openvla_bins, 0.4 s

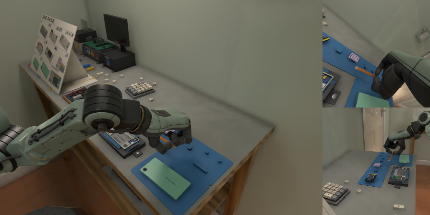R 36 108 580, 25 77 58, 81 -50 32, 0, tips 22 44 129, 25 66 131, 8 52 83, -13 50 73. Camera 461, -2 -83 -56

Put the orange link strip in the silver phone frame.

80 109 146 123 142 105 0 128 128 128 128 128 128 128 128 128 128 128 128
